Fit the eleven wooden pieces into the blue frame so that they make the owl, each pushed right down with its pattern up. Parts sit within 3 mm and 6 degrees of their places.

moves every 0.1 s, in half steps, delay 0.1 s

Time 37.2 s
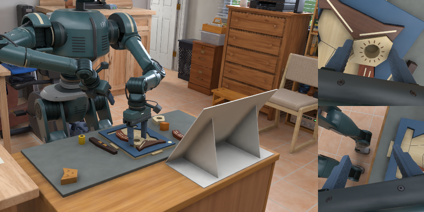C520 R454624584526576560592499461073e370565526 L489650548505600495439499421063e502603624

hold
hold
L500502500502500501511
hold
hold
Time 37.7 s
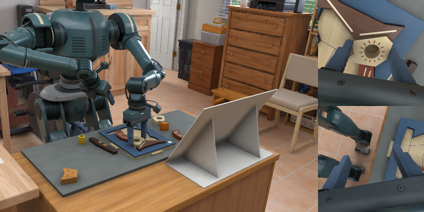C520 R454624584526576560592499461073e370565526 L489651548504600496439500421072e502603624

hold
R508496506 L504490502498498499500
R520490517 L507476504496496498500
R536486530 L519472512496488495500
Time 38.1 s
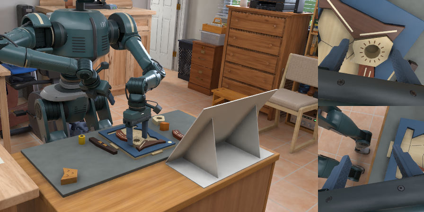C520 R455623585526576560592499461073e372565526 L490649549505600495440499420074e503602624

R548488541 L534478520494480490500
R546498538 L543484525493474487536
R532512526e544498503 L549490528491470486500e539492529
R516518513 L549494528492468485500e541484529
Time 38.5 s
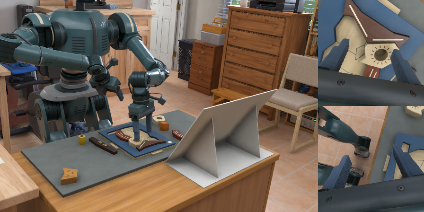C520 R464622593526576560592499461073e385564527 L497645553513599492453499412079e509602630

L548496530493468483500e537480524
L548496530495468484500e534480522
L548498530495470484500e531478519
L548498530498470483500e526478516
